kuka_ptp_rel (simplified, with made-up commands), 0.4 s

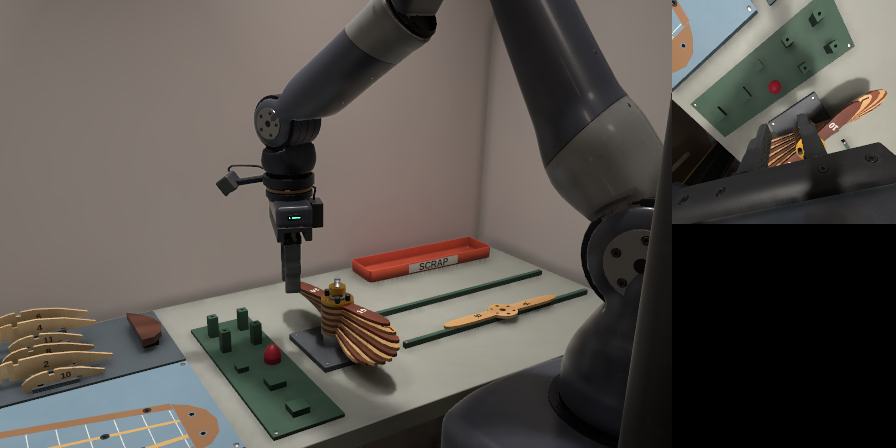R joints -23 39 88 0 53 132, 483 179 130, 1 0 -100, 95 -32 0, 35. Torso joints 519. Base. Camera -277 539 476, 83 -47 -30, -50 -87 0

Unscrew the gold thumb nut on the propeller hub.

PTP_REL {A1 7.74, A2 -2.18, A3 4.18, A4 0.13, A5 -2.14, A6 8.87}
